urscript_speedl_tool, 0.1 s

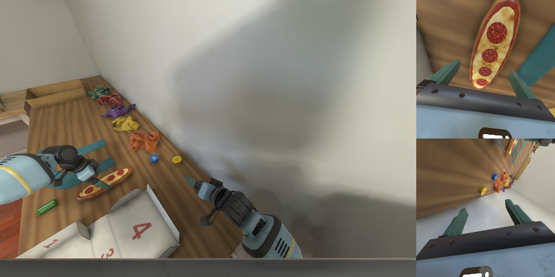R -42 499 304, -59 44 67, -69 -70 -15, 85. L -504 581 374, 15 98 16, -71 -1 71, 110. Base. Head 0 41. Camera 638, 0 66 75, 100 0 0

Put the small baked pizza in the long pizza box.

speedl(in_tool([0.000, 0.000, 0.000, 0.00, 0.00, 0.00]), a=5) # right
rq_move(58) # right
speedl(in_tool([0.023, 0.004, 0.107, 0.00, 0.00, 0.00]), a=5) # left
rq_move(86) # left
set_base([0.000, 0.000, 0.00])
set_head([0.00, 0.00])
